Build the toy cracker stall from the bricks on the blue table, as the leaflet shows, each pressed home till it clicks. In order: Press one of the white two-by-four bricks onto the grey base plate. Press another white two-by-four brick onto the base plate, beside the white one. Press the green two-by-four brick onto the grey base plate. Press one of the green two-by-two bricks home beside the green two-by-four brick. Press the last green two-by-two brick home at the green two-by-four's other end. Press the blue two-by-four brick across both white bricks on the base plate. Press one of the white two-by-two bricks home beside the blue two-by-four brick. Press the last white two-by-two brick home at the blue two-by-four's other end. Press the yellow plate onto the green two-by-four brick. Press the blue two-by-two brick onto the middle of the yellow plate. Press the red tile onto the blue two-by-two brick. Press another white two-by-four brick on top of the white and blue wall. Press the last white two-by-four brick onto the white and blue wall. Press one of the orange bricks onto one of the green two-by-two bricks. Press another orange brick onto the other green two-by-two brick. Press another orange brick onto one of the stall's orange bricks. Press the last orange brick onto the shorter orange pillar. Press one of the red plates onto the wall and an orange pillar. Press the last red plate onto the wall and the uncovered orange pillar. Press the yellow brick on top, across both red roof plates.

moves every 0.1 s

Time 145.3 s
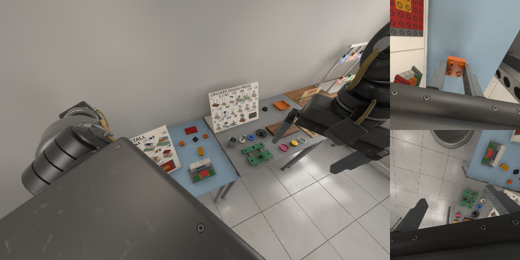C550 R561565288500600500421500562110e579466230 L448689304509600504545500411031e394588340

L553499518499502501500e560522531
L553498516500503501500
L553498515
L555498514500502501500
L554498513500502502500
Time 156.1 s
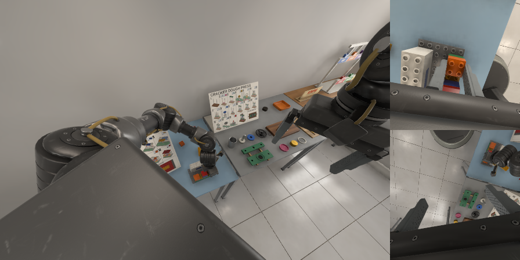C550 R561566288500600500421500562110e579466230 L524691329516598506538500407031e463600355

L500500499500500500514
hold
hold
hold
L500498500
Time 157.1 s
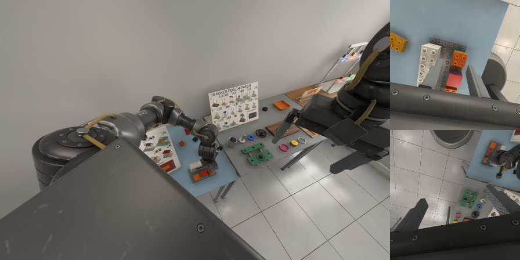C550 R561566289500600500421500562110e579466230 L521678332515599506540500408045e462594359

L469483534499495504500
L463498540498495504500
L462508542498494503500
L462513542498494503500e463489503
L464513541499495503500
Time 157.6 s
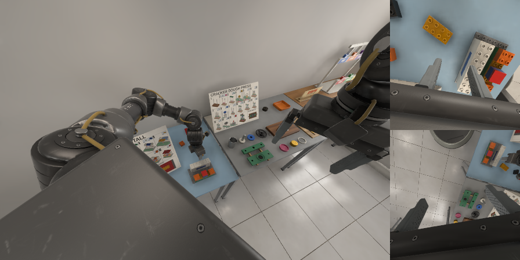C550 R561565288500600500421500562110e580466229 L502680353508600504549500413051e444586362

L464512542499495503500
L463513541498495503500
L463513541498494503500
L463513540498494503500
L467511536499495502500
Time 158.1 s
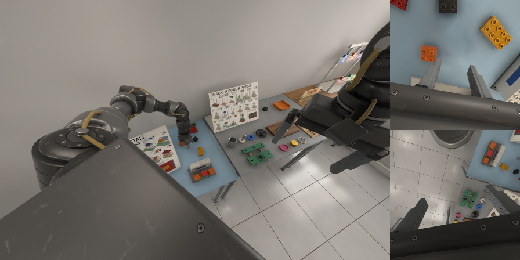C550 R561565288500600500421500562110e580466230 L483686375502600501558499418051e432583362

L472509531499496502500
L480507523499497502500
L486505516
L493502508
hold
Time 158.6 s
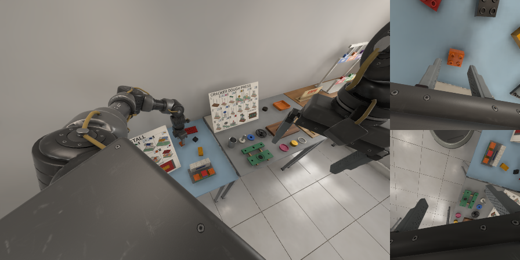C550 R561565288500600500421500562110e579466230 L474689384500600500561500420051e430583361

L500500500
hold
L501501500
L502507500
L503514501
L502518500
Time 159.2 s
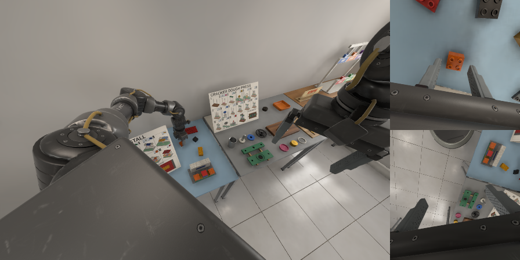C550 R561565288500600500421500562110e579466230 L475693384500600500561500421051e432585361

L500519500500499500466
L500514500
L500507500
hold
L500502499
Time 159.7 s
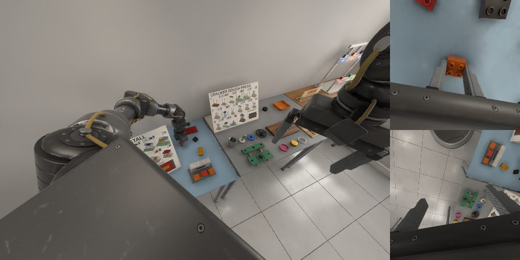C550 R561565289500600500421500562110e579466230 L475698385500600500561500421031e435589360

hold
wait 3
L501494499
L502485496500501500500
L505475488500502500500
L509470476500503501500
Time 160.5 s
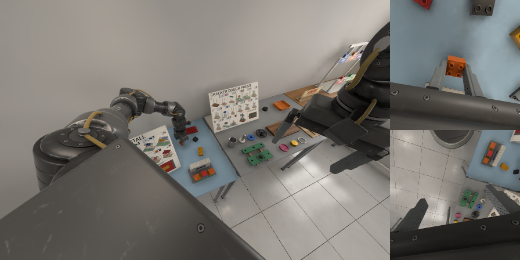C550 R561565288500600500421500562110e579466229 L477691381500600500560500420031e432585361

L514471465500504501500
L518477456500506500500
L520483452499506500500
L521486450499506500500e512500503
L521487450499506500500
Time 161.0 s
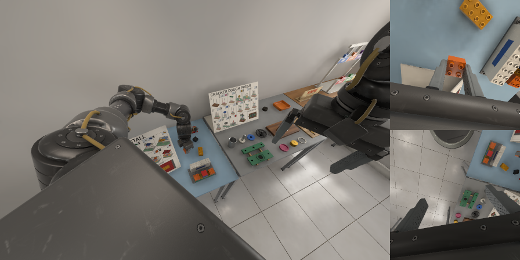C550 R561565288500600500421500562110e579466230 L486680357500600501551500414031e432582362

L521488449499506500500
L521488450500505500500
L521488450500505500500e540498505
L521490450500506501500e552491507
L520496451499506501500e558491504
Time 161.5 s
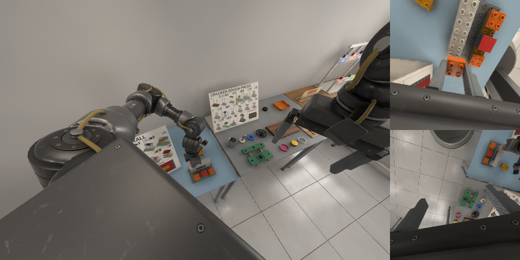C550 R561565288500600500421500562110e579466230 L498674331500600501542500409031e449583364

L517508459499505501500e548504497
L512518470499504500500e531515491
L506522483
L502519493500501500500
L501510499
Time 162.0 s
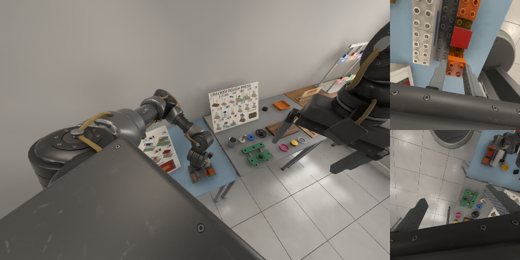C550 R561565288500600500421500562110e580466230 L502683320500600500538500407031e464588361

L500503500
hold
hold
L500503500
L500506500500501499500
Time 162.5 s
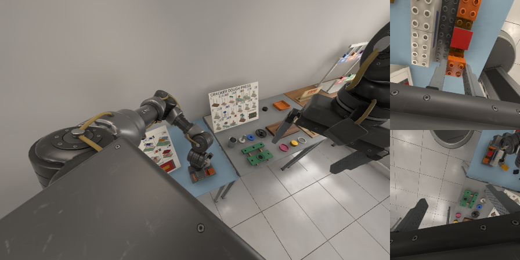C550 R561565289500600500421500562110e579466230 L502683320500600500538500408031e464589361

L500506500
L500505500
L500504500
L500503500
L500504500
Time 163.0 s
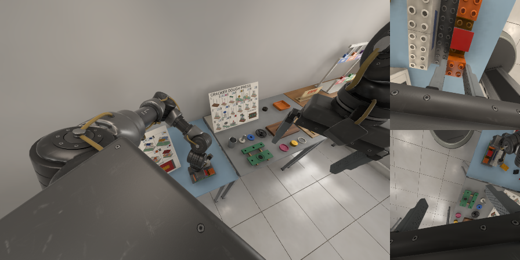C550 R561565289500600500421500562110e579466230 L502686320500600500537500407031e463591360

L500507500
L500508500
L500507500
L500503500
L500500500
hold
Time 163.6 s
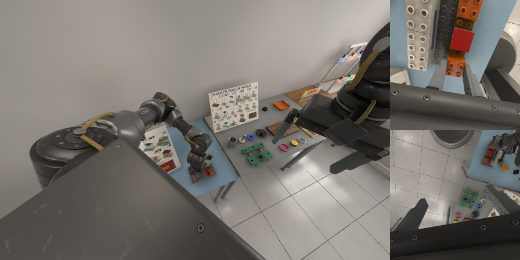C550 R561566288500600500421500562110e579466230 L502687320500600500537500407031e462591360

hold
hold
L500500499500500500514
hold
hold
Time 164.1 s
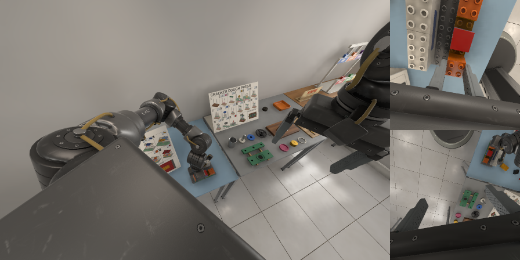C550 R561565289500600500421500562110e579466230 L502687320500600500537500407033e462591360

hold
L500498500
L500491500
L498484499500499500500
L486484495500497500500
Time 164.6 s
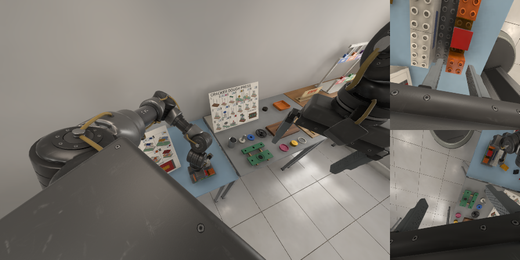C550 R561565288500600500421500562110e579466230 L502683320501600500538500407045e463589361

L472490490500495500506
L459501486500492500500
L452510484500491500500
L449514484500491500500
L449514485500491500500
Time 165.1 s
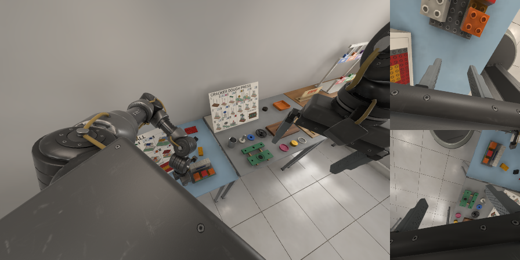C550 R561565288500600500421500562110e579466230 L481684313501600500550500413051e446593360

L448512486500490501500e445505489
L448510487500490500500e439499486
L448509486500490500500
L447508484500490500500
L448505482500490499500
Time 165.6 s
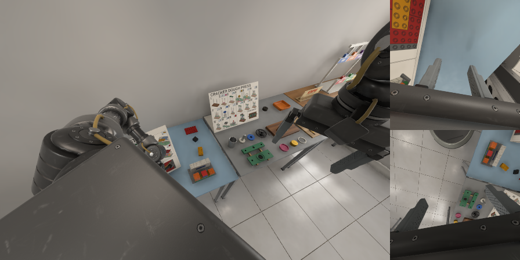C550 R561565288500600500421500562110e579466229 L453690305500600500565500424051e413592351

L449503481500491499500
L450501479500491500500
L451500477500490499500
L452499476500490499500
L450499475500490499500
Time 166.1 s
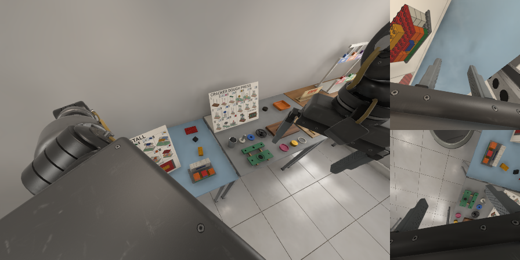C550 R561565289500600500421500562110e579466230 L427690293499600500577500437051e387584336

L451499474500490499500e482494482
L452499474501491499500e487499485
L453499475501491500500
L452500475500490500500
L451501478500490500500
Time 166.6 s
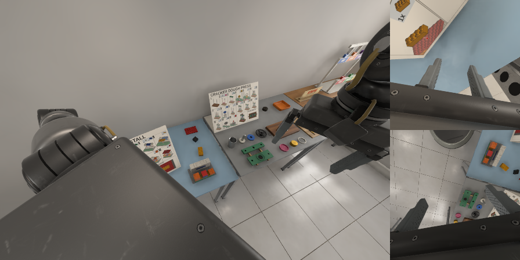C550 R561565288500600500421500562110e579466230 L401690280500600500587500451051e380582327

L449503480500490500500
L448503483500490500500e489499484
L448502488501491500500
L447501498501491500500
L449500509500491500500
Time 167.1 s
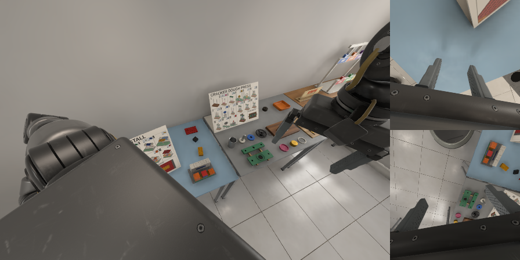C550 R561565289500600500421500562110e580466230 L374691273500600500595500467051e375582320

L457500526500491500500
L467500540500493500500
L473500548499495501500
L477500550499496501500
L478500551500497501500
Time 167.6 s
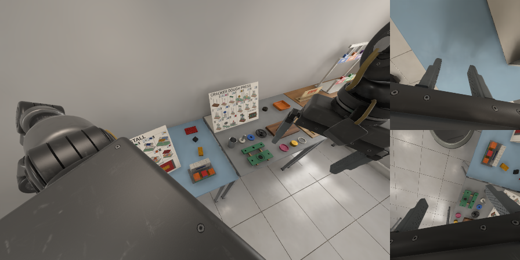C550 R561565288500600500421500562110e579466230 L355692292500600500598500479051e375573325

L478499550500497500500
L477497549500497500500
L476496548500497500500
L478495543500497501500
L481496535500497501500
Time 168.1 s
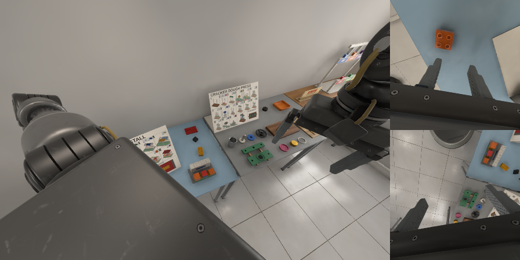C550 R561565288500600500421500562110e579466230 L343690318500600499599500485051e376568328

L486498526501498500500
L490500517501499500500
L495500508500499500500
L498500503
hold
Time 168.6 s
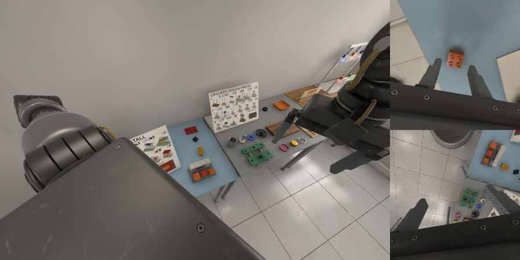C550 R561565288500600500421500562110e580466230 L338690326500600500599500487051e376569328

hold
L501506500
L501513500
L501518500
L500518500501500501466
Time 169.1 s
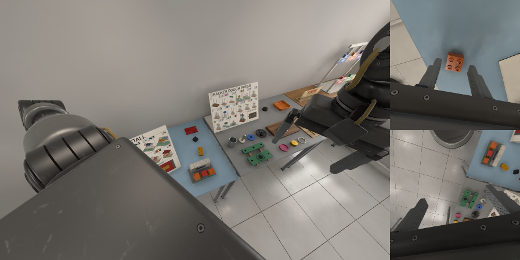C550 R561565288500600500421500562110e579466230 L339694326500600500599500487051e376574327

L500514500
L500507500500500500500
L500503500
L500502499
hold
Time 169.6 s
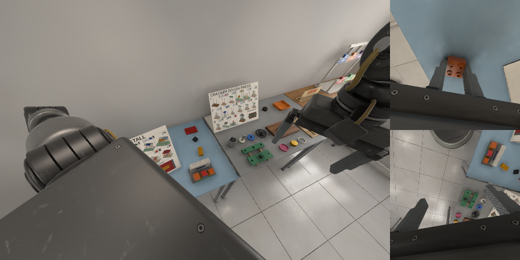C550 R561566289500600500421500562110e579466230 L338698327500600500599500487031e376578326

hold
hold
hold
L501494500
L503485501500499500500
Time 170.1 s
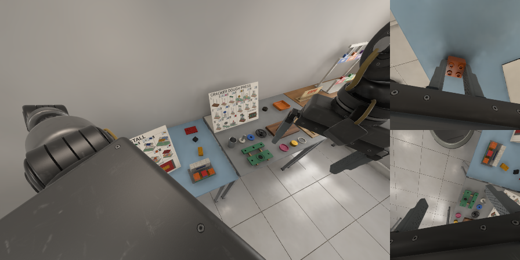C550 R561566288500600500421500562110e579466230 L339697326500600500599500487031e376576326

L513476508500496500500
L526474515500492500500
L538477522500488500500
L545483526499486500500
L548488529499486499500
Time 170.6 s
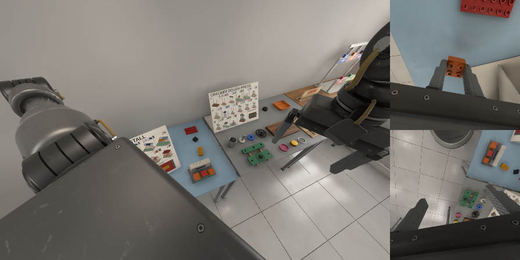C550 R561565289500600500421500562110e579466230 L355685336499600501600501506031e376557332

L547492530499486499500
L547494530500486500500
L548494529500487500500
L549494528500487500500
L548494527500487500500
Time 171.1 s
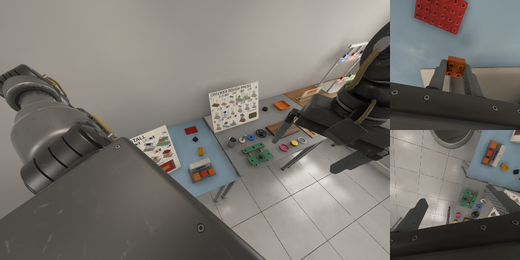C550 R561565288500600500421500562110e579466230 L381682352500600500595500531031e378552334

L550494527500486500500
L549495527500486500500
L548495528500486500500
L548495528500487500500
L549495528500487500500
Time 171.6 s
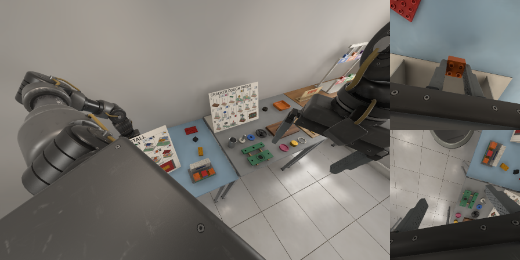C550 R561565288500600500421500562110e579466230 L406679367500600501585500553031e381558338

L550496527500486500500e519522516
L549496526500486500500
L550495528500487500500
L549496527500487500500
L549496528500487500500
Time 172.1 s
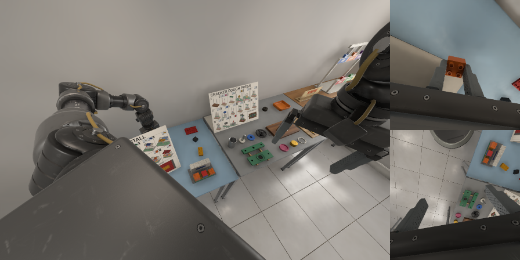C550 R561566288500600500421500562110e579466230 L432677381500600500569500573031e394571347

L549496526500486500500
L550497524500486500500
L552498518500486500500
L555499511500486500500
L555499501500486500500
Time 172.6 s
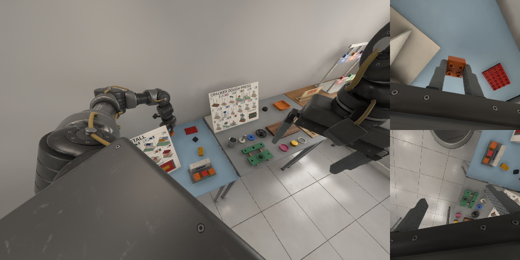C550 R561566288500600500421500562110e579466230 L460676391500600500548500588031e414581356

L555500491500486501500
L553500482500487500500e533510508
L550499476501487500500e530503508
L547499470500486500500e530497509
L545499465500486500500e531496508
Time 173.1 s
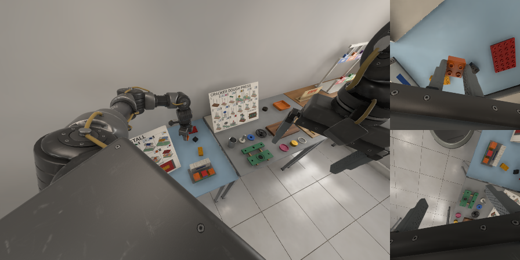C550 R561565289500600500421500562110e579466230 L486676380500600500524500597031e432584361

L541499462499485500500e529498506
L538499458499484500500e530496506
L534499456500484500500e530498504
L532499454500485500500e532497503
L530499453499485500500e535497502
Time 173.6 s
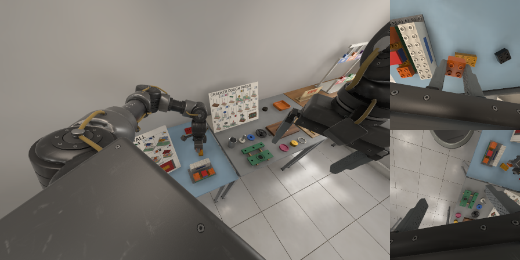C550 R561565289500600500421500562110e579466230 L505675357500600501497499600031e449583364

L530500453499484500500e539498500
L530503452499484500500e544500497
L530506454500485500500e544506492
L527510459500486500500e539511489
L522514467500487500500e535508489
